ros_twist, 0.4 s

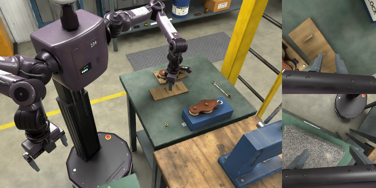R 331 -389 322, 0 0 -100, 0 100 0, 110. L 363 374 86, 0 0 -100, 32 -95 0, 32. Base. Camera 834 -521 1058, -43 55 -72, 79 61 0

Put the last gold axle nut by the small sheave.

right_twist: {linear: {x: 0.001, y: -0.001, z: 0.000}, angular: {x: 0.00, y: 0.00, z: 0.00}}
right_gripper: {position: 0.110}
left_twist: {linear: {x: 0.117, y: -0.227, z: 0.001}, angular: {x: 0.00, y: 0.01, z: 1.83}}
left_gripper: {position: 0.032}
cmd_vel: {linear: {x: 0.000, y: 0.000}, angular: {z: 0.000}}
